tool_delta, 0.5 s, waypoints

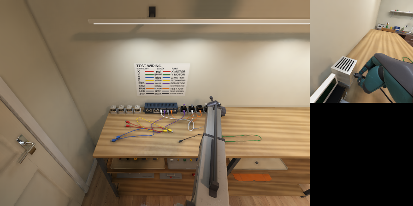R 533 811 864, 0 86 50, 100 0 -1, 0, tips 11 40 120, 16 62 122, 7 32 71, -8 29 64, -17 31 57. Base. Camera 1704, 0 63 77, 100 0 0

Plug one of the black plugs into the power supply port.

R496500491500500499500t500498500i500503500m500501503r500499501l501500501
